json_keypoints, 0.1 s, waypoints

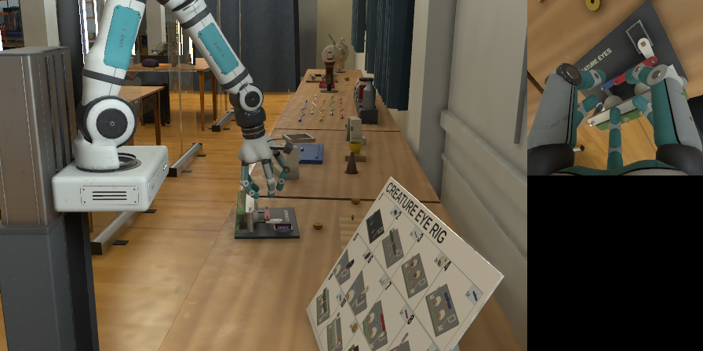R 423 181 106, 20 11 -97, -98 1 -20, 53, tips 0 -34 147, 33 -10 147, 20 28 147, -20 28 147, -33 -10 147. Base. Camera 401 -1312 551, 1 96 -26, 100 -1 0
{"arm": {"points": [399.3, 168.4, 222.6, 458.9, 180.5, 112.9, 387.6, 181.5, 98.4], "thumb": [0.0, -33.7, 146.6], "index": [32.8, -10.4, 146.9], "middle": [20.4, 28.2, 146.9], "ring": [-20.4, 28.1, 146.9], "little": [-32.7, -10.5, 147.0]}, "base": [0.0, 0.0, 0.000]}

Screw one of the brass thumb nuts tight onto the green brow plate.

{"arm": {"points": [414.1, 157.3, 219.2, 477.5, 171.6, 113.9, 419.4, 173.6, 96.6], "thumb": [0.0, -30.1, 146.4], "index": [28.8, -9.0, 146.7], "middle": [18.2, 24.7, 146.7], "ring": [-18.2, 24.4, 146.6], "little": [-27.5, -8.8, 146.8]}, "base": [-0.1, -0.2, 0.000]}
